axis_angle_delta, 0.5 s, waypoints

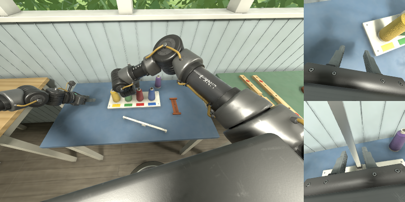R 693 -20 175, 88 -16 -45, -17 -99 1, 40. L 666 287 93, 48 -43 -76, -66 -75 0, 50. Base. Head -14 52. Camera 124 -18 640, 60 -15 -79, -25 -97 0

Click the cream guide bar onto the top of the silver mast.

right position: -7.1 0.1 3.7; rotation: -0.24 0.59 0.77 19.3; gripper: 4.3
left position: 0.0 0.0 0.1; rotation: 0.78 -0.52 0.35 0.1
base: 0.0 0.0 0.0
